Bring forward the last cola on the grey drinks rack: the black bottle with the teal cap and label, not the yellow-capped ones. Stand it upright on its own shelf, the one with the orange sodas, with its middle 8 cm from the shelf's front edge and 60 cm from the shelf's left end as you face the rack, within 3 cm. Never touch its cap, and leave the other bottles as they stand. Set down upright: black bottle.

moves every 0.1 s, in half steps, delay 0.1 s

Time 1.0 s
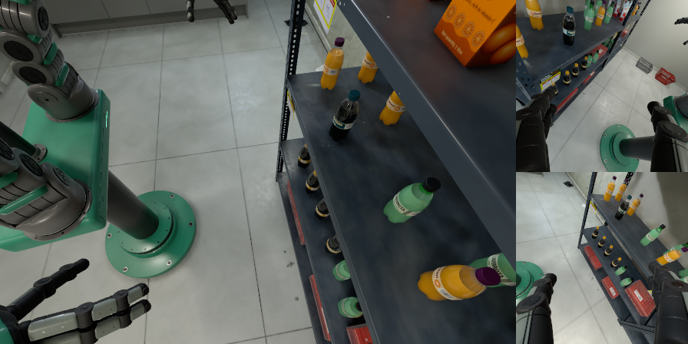C559 R443589258551564558586462465126t500425646i512574647m488574647e360519252 L463599449532558425423470444126t500575645i512426647m488426647e382541487

hold
R511504511t500506500i500494500m500494500
R530510530502502500500t500512500i500489500m500489500
R549516551504504502500i500489500m500489500
R564520566506506502500t500510499i500490499m500490499
R571522575508508503500t500507500i500496500m500496500
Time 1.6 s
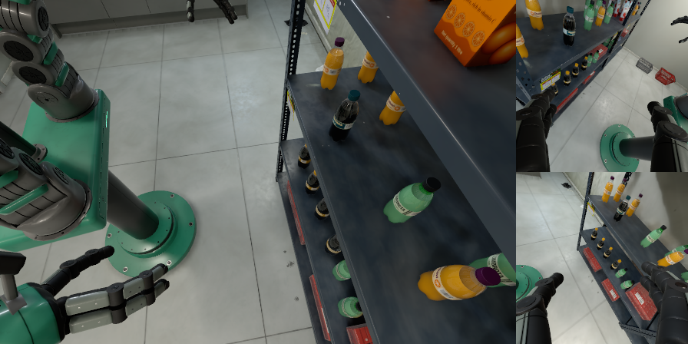C559 R451591266552563558586464463109t500436646i512562647m488562647e364520253 L463599449531558425423470444126t500575645i512426647m488426647e382540487

R575520577508510503500t500505500i500496500m500496500
R575520579508510505500t500497501
R573520581510510505500t500505502i500490501m500490501
R575520577510512503500t500500499i500498500m500498500
R575518577512512503500t500506500i500496500m500496500e560512526
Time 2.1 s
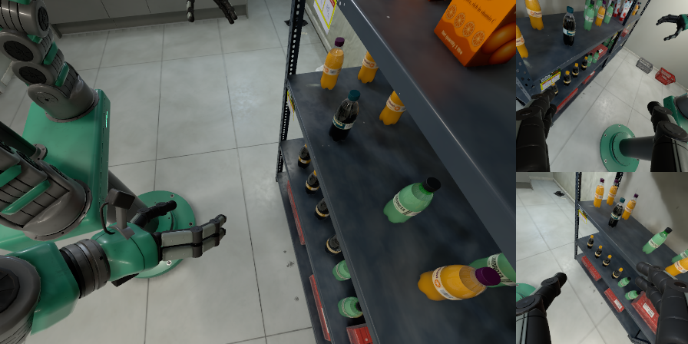C559 R470597286554560559584471454095t500442647i512554647m488554647e379522259 L463599449531558425423470444126t500575645i512426647m488426647e382540487

R575518579512514503500t500513500i500491500m500491500
R575518577512514505500t500499499i500503499m500503499
R575520581512512505500t500496499
R575520579512514503500
R573520581512514503500i500503500m500503500
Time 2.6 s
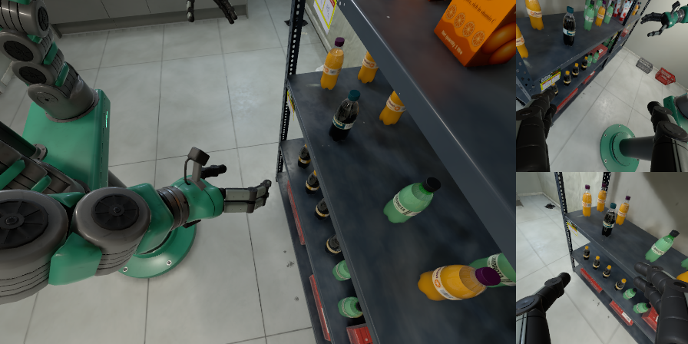C559 R490602306557557559580480443093t500444646i512555647m488555647e396525265 L463599449531558425423470444126t500575645i512426647m488426647e382540487

R575520579512514505500
R575520577512514505500
R575522579512512503500
R575524579510512503500
R575524579510512503500
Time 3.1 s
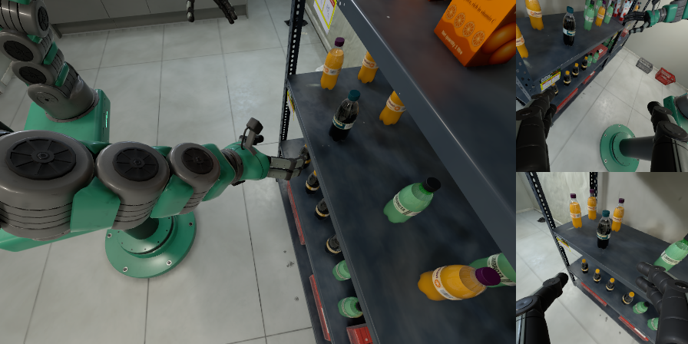C559 R509607327561554558574489433097t500442646i512556647m488556647e414532273 L463599449531558425423470444126t500575645i512426647m488426647e382540487

R575522575510512503500
R577524575510512503500
R577530575508512501500
R575532575508510501500
R572532569506508500500
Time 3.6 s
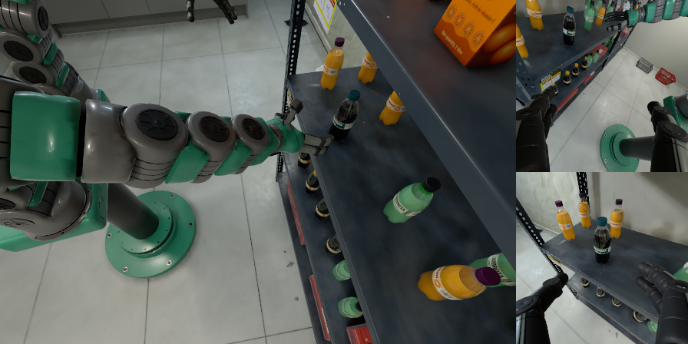C559 R529614347564551557568498426097t500442646i512556647m488556647e434542285 L463599449532558425423470444126t500575645i512426647m488426647e382540487

R568534563504506500500
R559530552
R550526539
R534522528
R523510516
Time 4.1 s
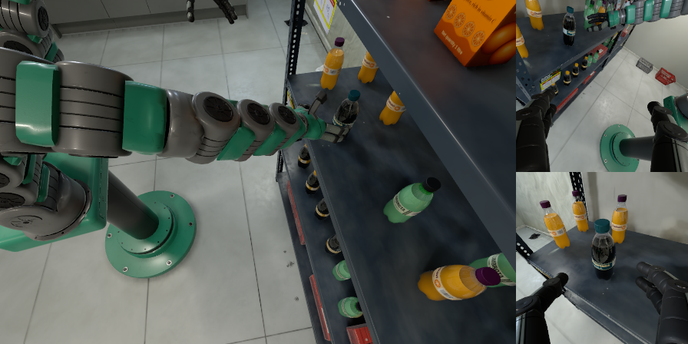C559 R544622361565551557566500425097t500442646i512556647m488556647e449551299 L463599449532558425423470444126t500575645i512426647m488426647e382540487

R512504507
hold
hold
hold
R515514511t500506500i500497500m500497500
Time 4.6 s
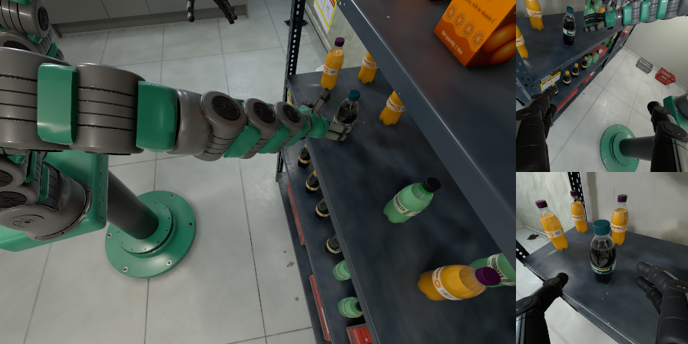C559 R546623362566550556565500424097t500442646i512556647m488556647e451554302 L463599449531558425423469444126t500575645i512426647m488426647e382540487

R533530524t500507500i500491500m500491500
R546544537i500488500m500488500
R549544541t500508500i500495500m500495500
R550538539i500495500m500495500
R542534537t500499500i500498500m500498500
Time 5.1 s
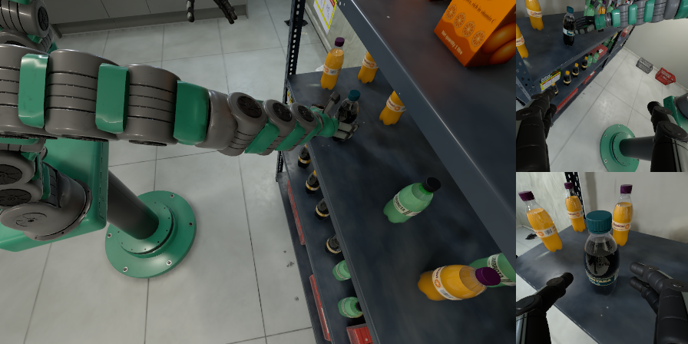C559 R555632370565551557566500425079t500451646i512547647m488547647e459561311 L463599449532558425423470444126t500575645i512426647m488426647e382540487

R534522528t500496500
R523518520t500501500i500495500m500495500
R511508509t500509500
Rt500511500i500495500m500495500
Rt500504500i500495500m500495500
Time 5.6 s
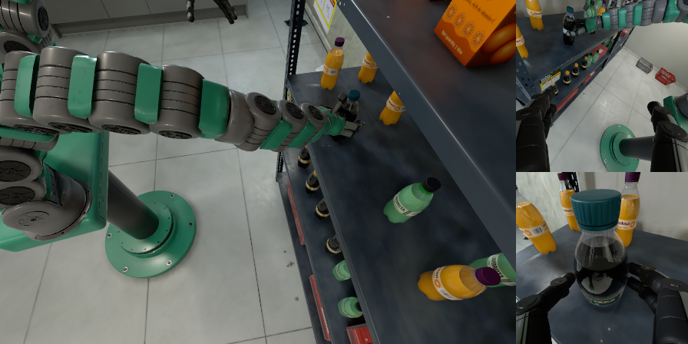C559 R562637375565550557566500424070t500455646i512542647m488542647e465568320 L463599449531558425423470444126t500575645i512426647m488426647e382540487

R502498500t500504500i500495500m500495500
Rt500504500i500495500m500495500
Ri500495500m500499500
Rt500505500i500495500m500501500
Rt500499500i500499500m500501500
Rt500507499i500495499m500494499
